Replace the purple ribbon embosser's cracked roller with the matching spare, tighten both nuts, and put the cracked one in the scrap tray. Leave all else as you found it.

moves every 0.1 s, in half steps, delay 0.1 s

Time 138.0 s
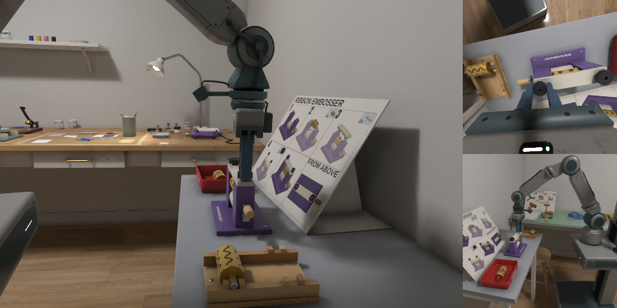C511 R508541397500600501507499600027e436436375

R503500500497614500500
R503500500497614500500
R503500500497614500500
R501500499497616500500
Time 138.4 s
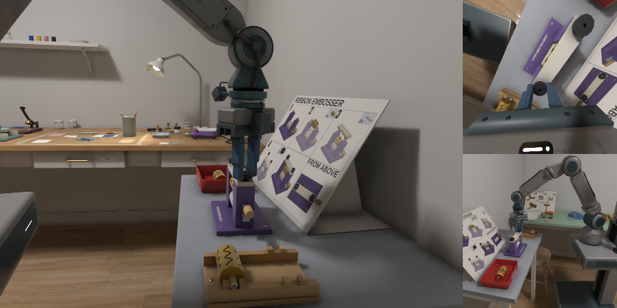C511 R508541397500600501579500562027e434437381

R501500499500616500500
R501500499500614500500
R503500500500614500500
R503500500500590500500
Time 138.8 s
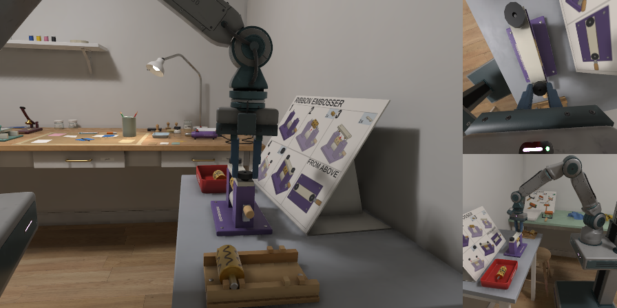C511 R508541397500600500599500483027e432439387

R503500500500546500500
hold
hold
R500500500500500500500
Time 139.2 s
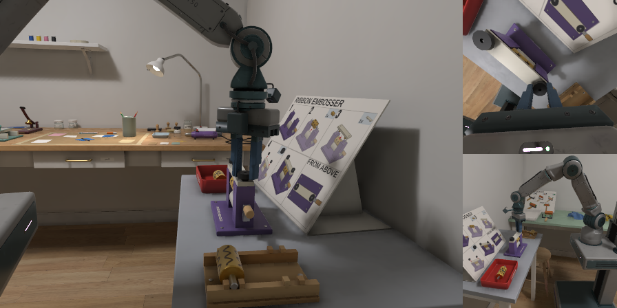C511 R508541397500600500584500445027e432440390

hold
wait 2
R500500500500498500513
hold
R501498499
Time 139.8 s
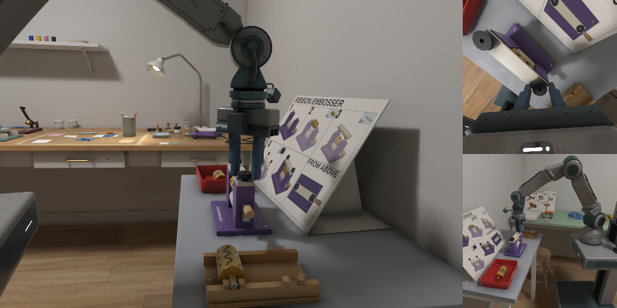C511 R508541397500600500584500445040e432440390

hold
R500500500500498500500
R500500500500462500500
R500500500500418500500
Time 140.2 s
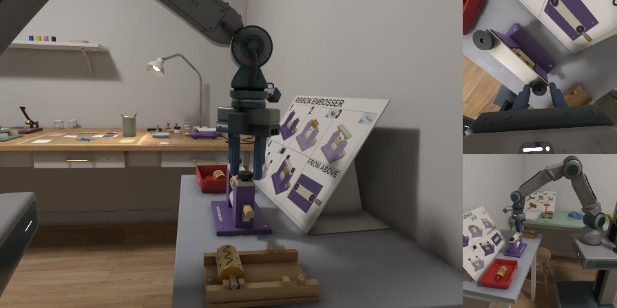C511 R508541397500600500585500448040e432440390

R501500499500392500500
R500500500500386500500
R500500500500386500500
R499500499500386500500
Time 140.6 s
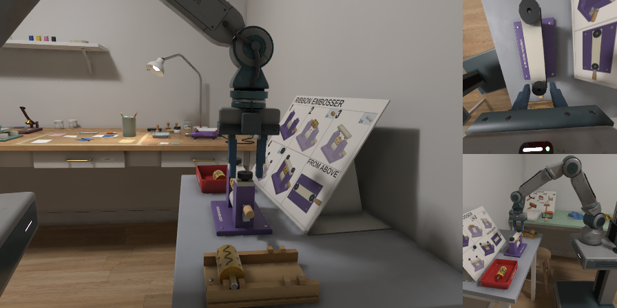C511 R509541397500600500598500522040e433438385

R500500500500384500500
R500498500500384500500
R500498500500386500500
R500500500499386501500
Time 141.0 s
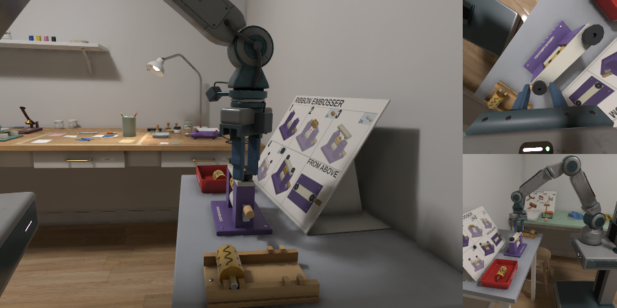C511 R508541397501600500549500587040e435437379

R500502500499386501500
R500500500501384501500
R500500500501384501500
R501500499500386500500
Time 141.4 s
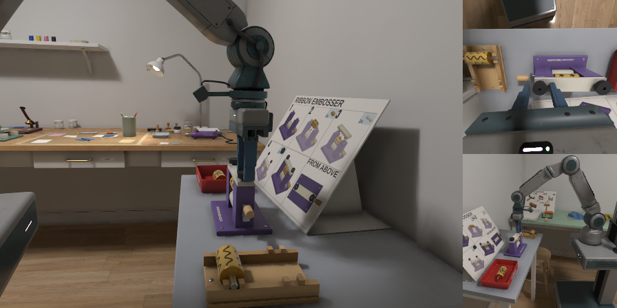C511 R508541397500600500468500595040e437436373

R500500500500386500500
R500500500499386501500
R500500500499386501500
R500500500500384500500
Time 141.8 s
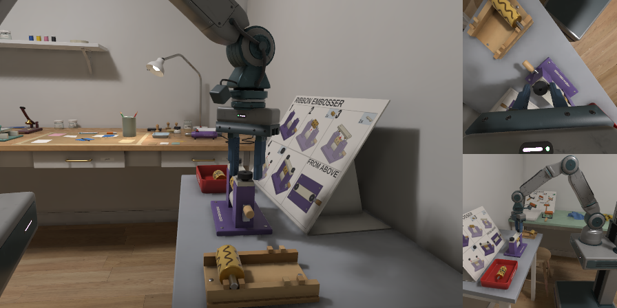C511 R509541397500600500409500541040e439436368

R499500499501384501500
R500500500501386501500
R501502501500386500500
R500500500500386500500
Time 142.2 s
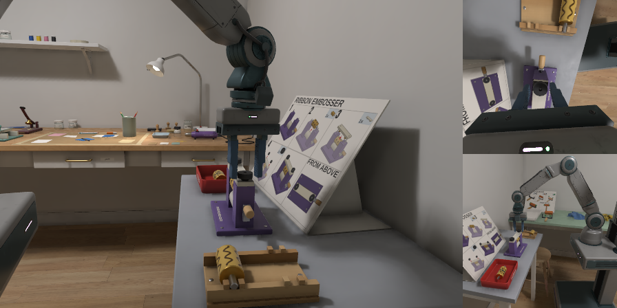C511 R509541397500600500409500459040e441437362

R499498499500384500500
R501500499500388500500
R500500500500422500500
R500500500
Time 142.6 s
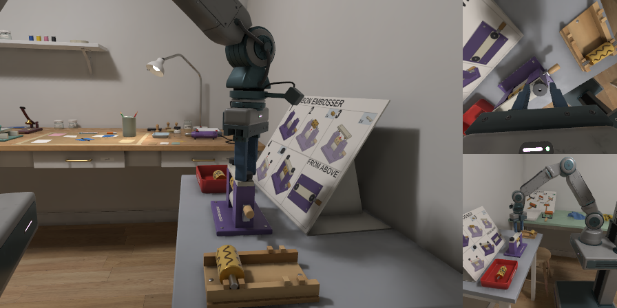C511 R509541397500600500466500406040e444438357

R499500501500494500500
hold
R500500500500500500474
hold
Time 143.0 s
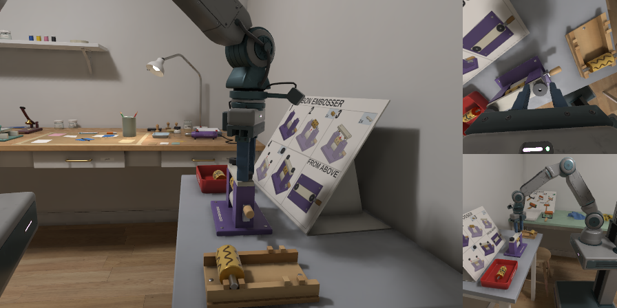C511 R508541397500600500472500404040e444438356

hold
hold
R500500500500518500500
R500500500500558500500
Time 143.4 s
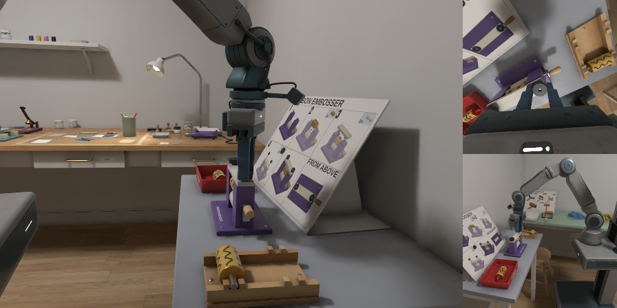C511 R508541397500600500472500404028e444438356

R500500500500592500500
R500500500500608500500
R501500501500610500500
R501500501500610500500
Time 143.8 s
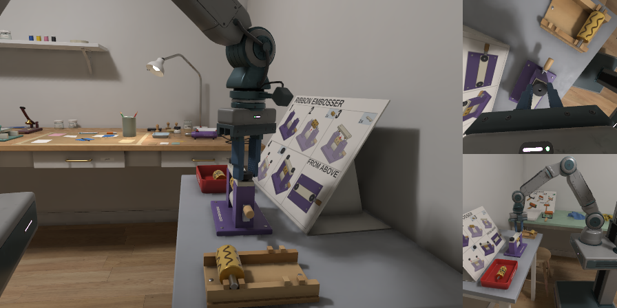C511 R508541397500600500419500442028e442437360

R501500501499610499500
R501500501499610499500
R503500503500610497500
R504500501500610497500
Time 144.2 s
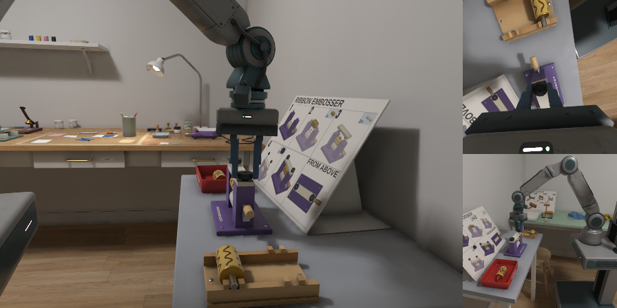C511 R508541397500600500402500517028e440437365

R504500501500610497500
R504500501500610497500
R504500501500610497500
R504500501499610499500
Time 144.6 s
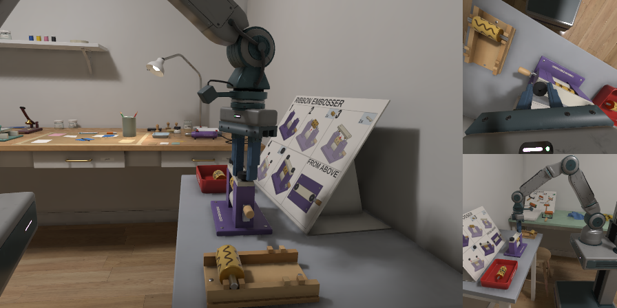C511 R508541397499600500444499583028e438436370

R506500500499610499500
R506500500497610497500
R506500500497610497500
R506500500497610497500
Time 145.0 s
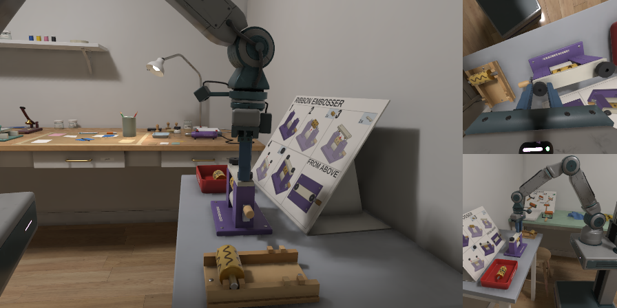C511 R508541397499600501520500598028e437437375

R506500500497610497500
R506500500499612499500
R506500500499602499500
R504500498497582500500
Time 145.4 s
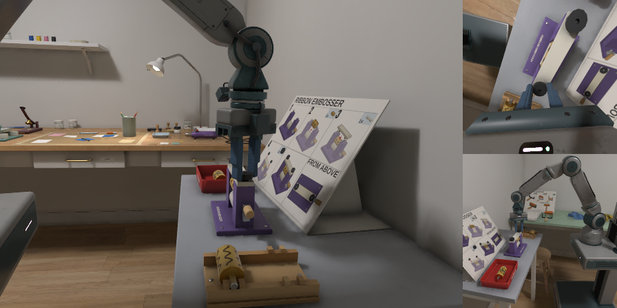C511 R508541397500600501584500554028e435437380

R504500498497566500500
R504500498499558499500
R504500498499552499500
R503500500500538500500
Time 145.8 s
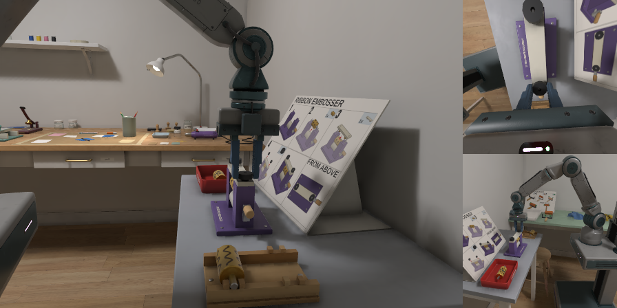C511 R508542397500600500599500510028e434438384

R503500503500524500500
R503500503501520499500
R503500503501520499500
R504500501500520500500
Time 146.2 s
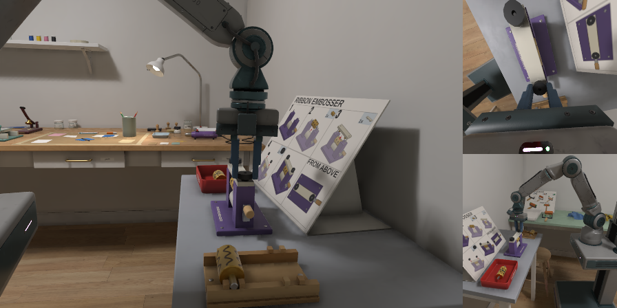C511 R508542397500600500600500492027e433438386

R504500501500520500500
R500500500500498500500
hold
hold
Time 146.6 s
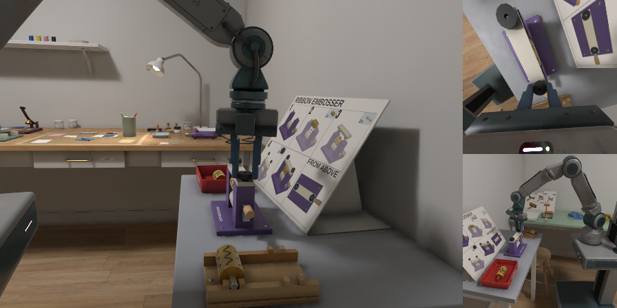C511 R508542397499600500599501484027e433439387

hold
hold
R501500501500496500523
hold
R500500500500498500500
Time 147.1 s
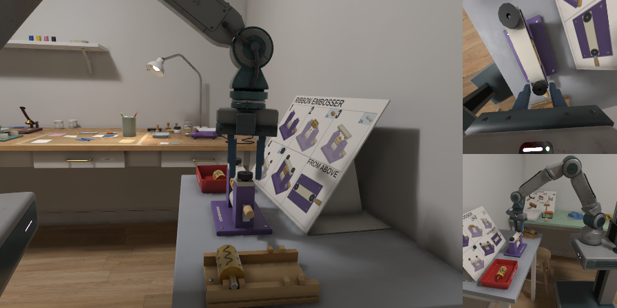C511 R508542397500600500599500488050e433438386

hold
R499498499
R499476499
R497448497501494499530
R483430492503468491500
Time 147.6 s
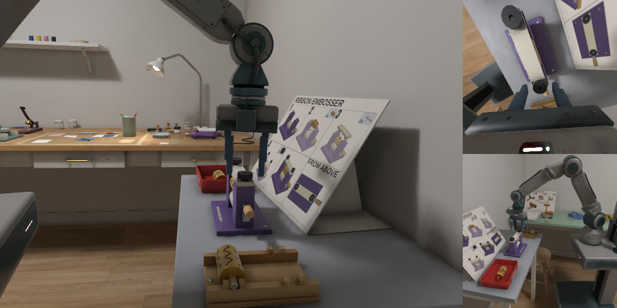C511 R508538397500600500599500488050e432438386

R466428487503438486500
R453432483502418480500
R449440481500410477500
R449446481495408476500
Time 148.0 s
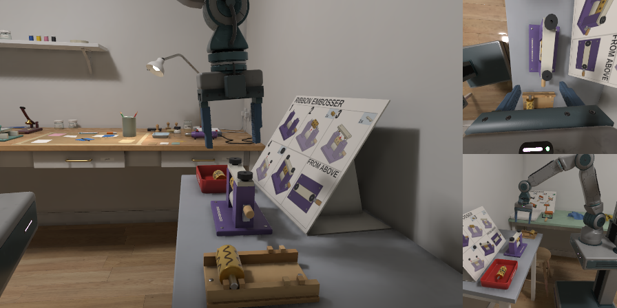C511 R501524394511599504593489534080e420429375

R450446483492410473500
R457452484491422475500
R464462485491438480500
R479478493494464489500
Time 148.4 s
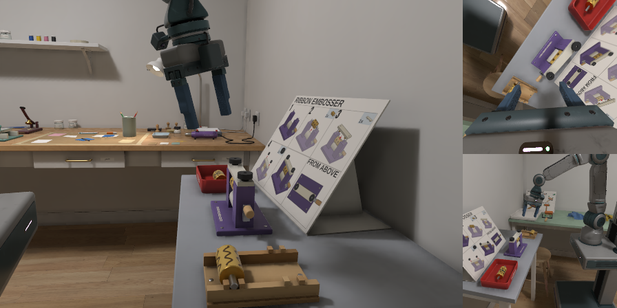C511 R491513390526596509554478581080e402422359

R491492497497486497500
R500500500
hold
hold
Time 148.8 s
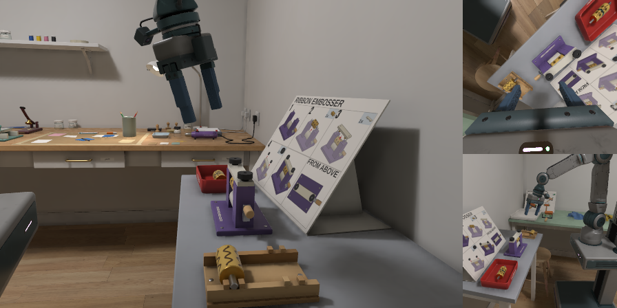C511 R489511390527596510544478587080e397421355

hold
hold
hold
hold
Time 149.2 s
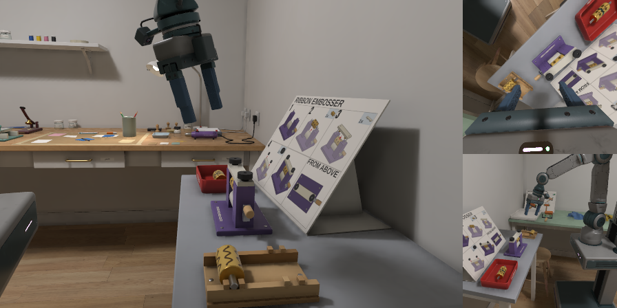C511 R489511390527596510544478587080e397421355

hold
hold
hold
hold
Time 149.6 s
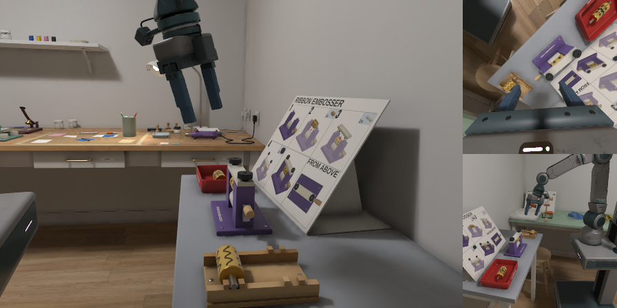C511 R489511390527596510544478587080e397421356

done
